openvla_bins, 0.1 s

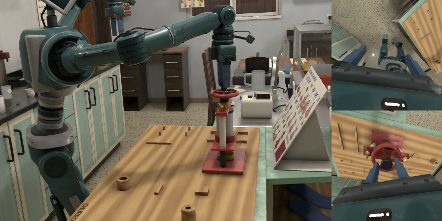R 186 -90 1298, 6 96 27, 17 25 -95, 43. L -211 -336 1787, 6 96 27, 35 23 -91, 110. Base. Camera 1442, -6 -96 -27

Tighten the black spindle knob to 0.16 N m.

128 128 128 128 128 128 45 128 128 128 128 128 128 255 128 128 128
